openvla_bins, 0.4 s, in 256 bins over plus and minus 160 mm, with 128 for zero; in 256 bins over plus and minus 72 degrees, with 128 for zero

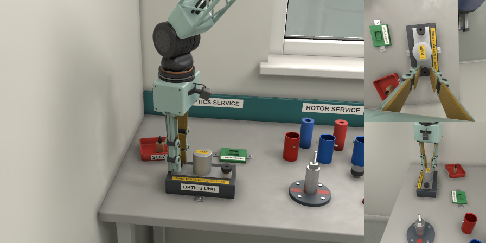R -13 102 1262, 0 89 46, -37 43 -82, 33. Base. Camera 745, 0 -89 -46

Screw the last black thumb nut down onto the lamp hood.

128 127 128 128 73 100 48 128 128 128
